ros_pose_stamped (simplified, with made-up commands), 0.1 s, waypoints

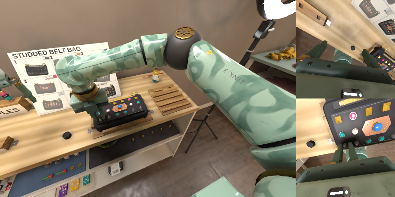R 501 61 921, -1 1 -100, -1 -100 -1, 19. L 563 309 1020, 0 0 -100, 35 -94 0, 110. Base. Camera 184 -30 1281, 67 -27 -70, -37 -93 0
right_pose: {position: {x: 0.5014, y: 0.0611, z: 0.9215}, orientation: {x: -1.000, y: 0.004, z: 0.003, w: 0.004}}
right_gripper: {position: 0.0185}
left_pose: {position: {x: 0.5631, y: 0.3086, z: 1.0200}, orientation: {x: 0.984, y: 0.180, z: -0.002, w: 0.000}}
left_gripper: {position: 0.1100}
base: {forward: 0.0000, left: 0.0000, turn_left: 0.000}

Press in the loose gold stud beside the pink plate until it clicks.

right_pose: {position: {x: 0.5013, y: 0.0487, z: 0.9569}, orientation: {x: -1.000, y: 0.003, z: 0.003, w: 0.002}}
right_gripper: {position: 0.0585}
left_pose: {position: {x: 0.5625, y: 0.3090, z: 1.0205}, orientation: {x: 0.984, y: 0.180, z: -0.002, w: 0.000}}
base: {forward: -0.0001, left: 0.0004, turn_left: 0.000}
